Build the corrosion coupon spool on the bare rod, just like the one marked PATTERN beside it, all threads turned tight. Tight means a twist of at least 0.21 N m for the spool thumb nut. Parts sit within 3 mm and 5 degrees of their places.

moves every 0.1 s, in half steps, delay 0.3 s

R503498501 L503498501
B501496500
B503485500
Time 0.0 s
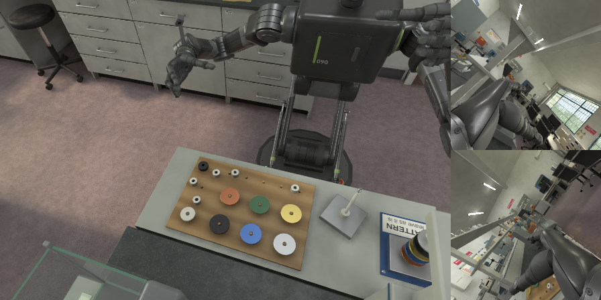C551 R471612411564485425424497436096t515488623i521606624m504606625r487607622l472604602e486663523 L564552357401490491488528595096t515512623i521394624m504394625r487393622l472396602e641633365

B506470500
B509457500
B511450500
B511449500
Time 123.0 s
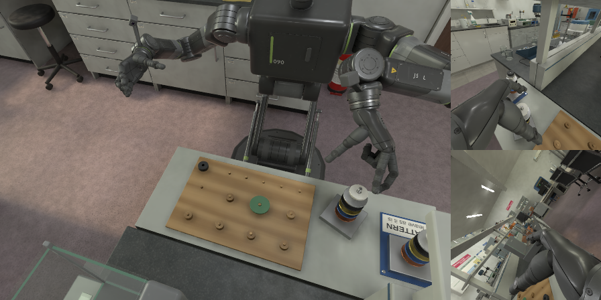C551 R435612414564485425424498436096t515488623i521606624m504606625r487607622l472604602e451663526 L561625337459581457430502571096t515511623i523400626m506397625r490460566l478461560e638606374

L421526534502532484500i500510500m500512500
L420526532503534481500t500497498i500511500m500512500
L420526532503534481500t500492499i500511500m500505500
L420526532502534484500t500490500i500504500m500505500e436496485
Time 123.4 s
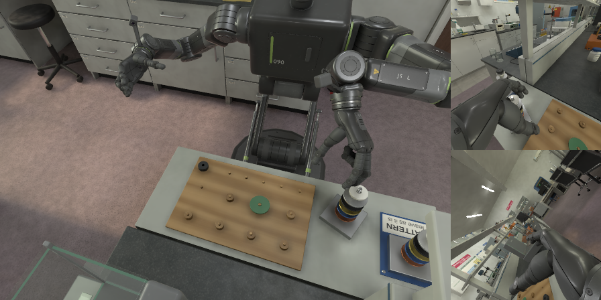C551 R435612414564485425424498436096t515488623i521606624m504606625r487607622l472604602e451663526 L549629342460585465443507582069t515496626i524412625m506414625r490460566l478461560e632602372

L419526535502534484500t500494500m500501500e435492488
L421524534502532484500t500497500i500503499m500504499r500500499l501500499
L423526533502532484500i500502500m500501500r500500501l501500500
L421528534503534481500t500495500r500500501
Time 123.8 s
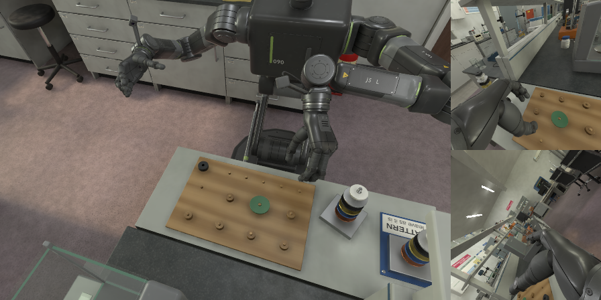C551 R435612414564485425424498436096t515488623i521606624m504606625r487607622l472604602e451663526 L532635349464590476465511593051t515488624i524422626m506423625r490460566l478461560e619602368

L420526532503534481500t500496500i500501500m500501500r500499500
L420524532502534484500t500498500i500501500m500499500e428496503
L421526534502534484500t500499500m500499500e431494506
L421526534502532484500t500499500m500499500
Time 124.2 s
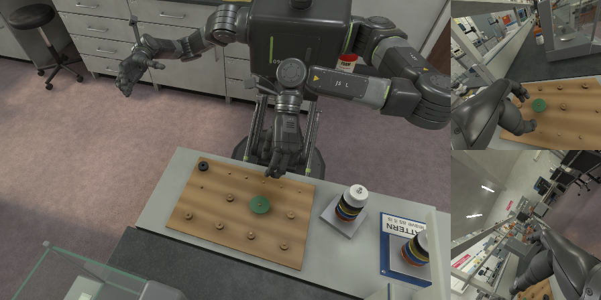C551 R435612414564485425424498436096t515488623i521606624m504606625r487607622l472604602e451663526 L515641356472595486490512599045t515484624i524424626m506424625r490460566l479461560e604602366

L419526535502532484500r500501500
L419526535502532484500e426518515
L419526535502534484500i500499500
L421526534502534484500
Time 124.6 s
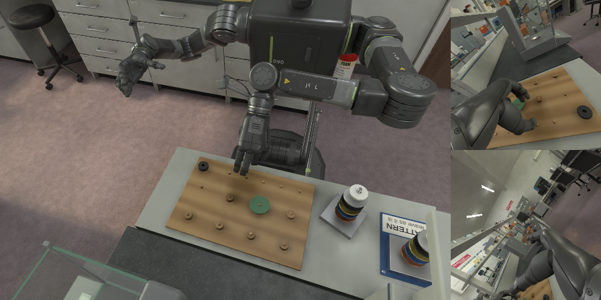C551 R435612414564485425424498436096t515488623i521606624m504606625r487607622l472604602e451662526 L499647364482598493515510598043t515483624i524425625m506424625r490459566l479461560e589602367

L425524533502532484500
L432522530503528486500
L453516521503520490500
L471508514500512496500
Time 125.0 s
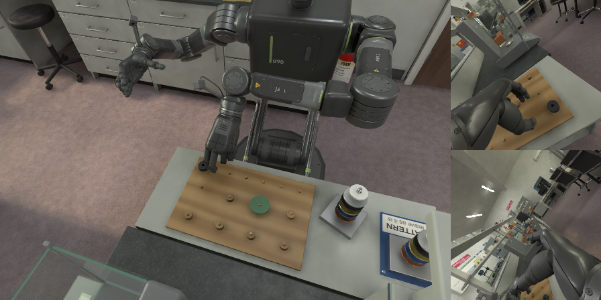C551 R435612414564485425424498436096t515488623i521606624m504606625r487607622l472604602e451662526 L482653371493600498539504592044t515482624i524424625m506424625r490460566l479461560e574605371

L490500506
L499498503500502500500
hold
hold
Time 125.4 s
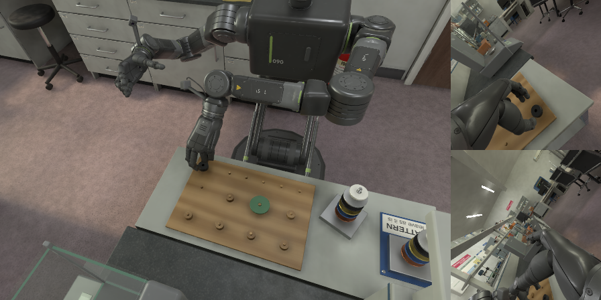C551 R435612414564485425424498436096t515488623i521606624m504606625r487607622l472604602e451662526 L473656375500600500551500586044t515482624i524424625m506424625r490460566l479461560e563607376

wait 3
L503510501
L503524501
L503534501e496514500
L503536501t500497500i500503500m500503500
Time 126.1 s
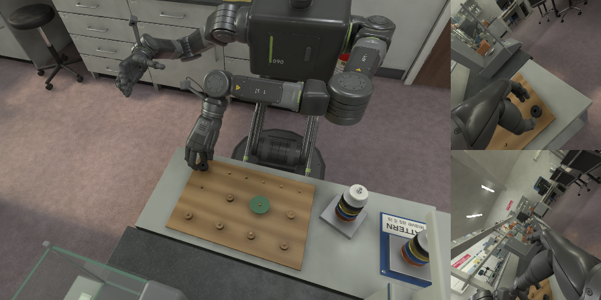C551 R435612414564485425424498436096t515488623i521606624m504606625r487607622l472604602e451662526 L472656375500600500551500586044t515482624i524424625m506424625r490460566l479461560e563607376

L503532501t500492500i500509500m500508500
L503524501t500488500i500512500m500512500e497526503
L502514499t500497500i500501500m500501500e497522503
Lt500493498i500503499m500502499r500499499l500499498
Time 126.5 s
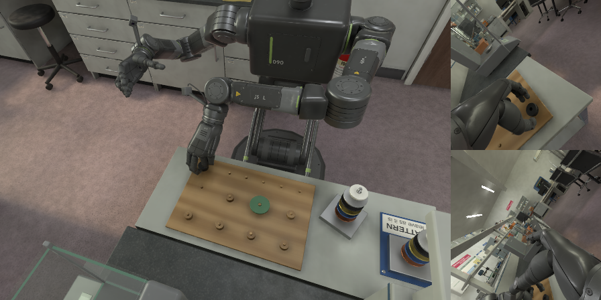C551 R435612414564485425424498436096t515488623i521606624m504606625r487607622l472604602e451663526 L473663375500600500551500586042t515482624i524424625m506425625r490460566l479461560e563610375

Lt501488497i499505498m500504498r500500497l500500497
Lt501487497i499507498m500506498l501500497
Lt501488497i499507498m500507498r500500497l501500497
Lr500500497
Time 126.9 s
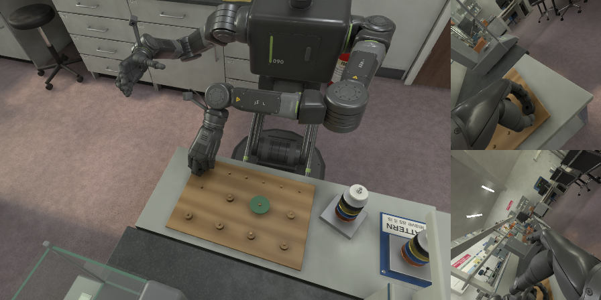C551 R435612414564485425424498436096t515488623i521606624m504606625r487607622l472604602e451662526 L473666375500600500551500586028t515474624i524431625m506431625r490460565l479461559e563613376

Lt501488497r500500497l500500498
Lr500500497l500500498
hold
Lt501487497r500499497l500499498
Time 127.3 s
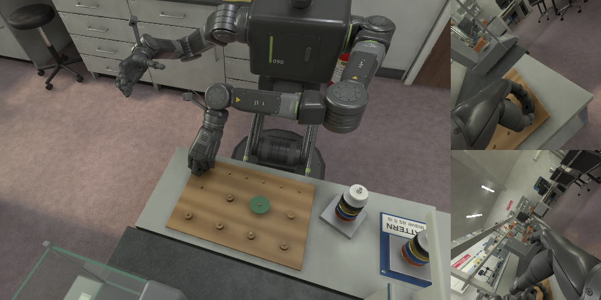C551 R435612414564485425424498436096t515488623i521606624m504606625r487607622l472604602e451662526 L473667375500600500551500586025t515473624i524433625m507432625r490460561l479461556e563613376

hold
L503490501
L503476501r499499499l500499499
L515458494500498500500
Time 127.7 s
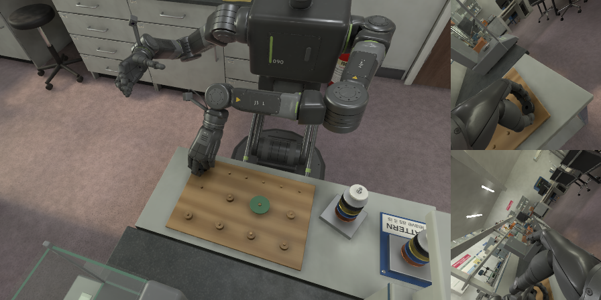C551 R435612414564485425424498436096t515488623i521606624m504606625r487607622l472604602e451662526 L473666375500600500551500586025t515473624i524433625m507432625r490460558l479460553e563613376

L541446484500496500500
L566444471500494500500r500498499l500499499
L585452464500494500500e574472470
L592458461500494500500e583474471
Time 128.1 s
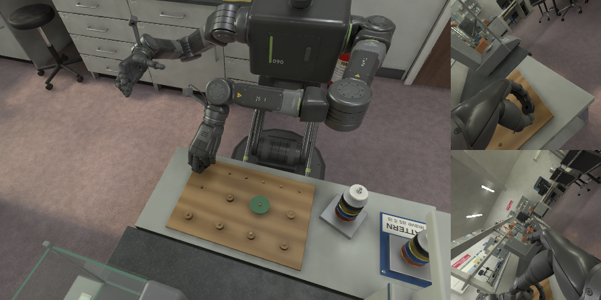C551 R435612414564485425424498436096t515488623i521606624m504606625r487607622l472604602e451662526 L474661374500600500550500586025t515473624i524433625m507432625r490459557l478459552e564611375

L594462460500492500500e587478476
L594462460500492500500e583484482
L592462461500492500500e587482486
L592462461500492500500e583484492
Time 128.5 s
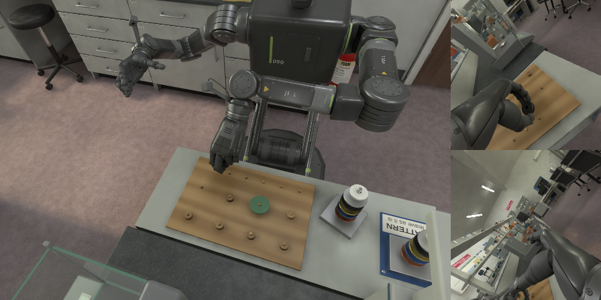C551 R435612414564485425424498436096t515488623i521606624m504606625r487607622l472604602e451662526 L491651367500600499546501589025t515473624i524433625m507432625r490457556l478458551e578606369

L594462460502492499500e587484497
L594462460502492499500e585486502
L594462460499494498500e583486508
L592462461499494498500e582488512
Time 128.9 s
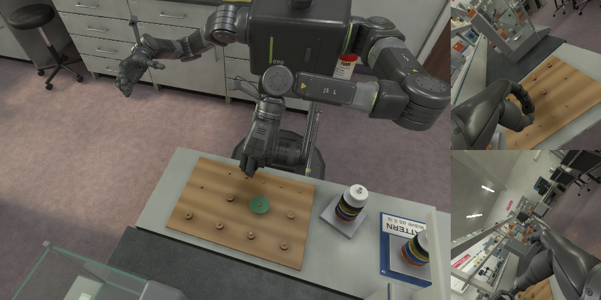C551 R435612414564485425424498436096t515488623i521606624m504606625r487607622l472604602e451663526 L510644358499600499541501591025t515473624i524433625m507432625r490457556l478458551e597602366

L592462461500492500500e582488516
L592462461500492500500
L593462458500492500500
L595464457500492500500
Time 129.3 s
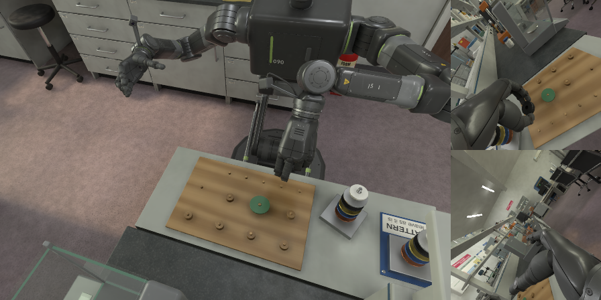C551 R435612414564485425424498436096t515488623i521606624m504606625r487607622l472604602e451662526 L530636350500600500536501593025t515473624i524433625m507432625r490457556l478458551e616600367

L596468459500492500500
L592478461500492500500
L586494463500492500500e560506530
L568508470e547506526
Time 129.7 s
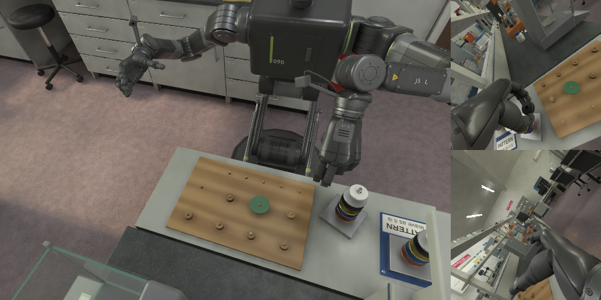C551 R435612414564485425424498436096t515488623i521606624m504606625r487607622l472604602e451663526 L549629341499600500531501595025t515473624i524433625m507432625r490457556l478458551e632599372

L547512479499496498500
L528512489
hold
hold
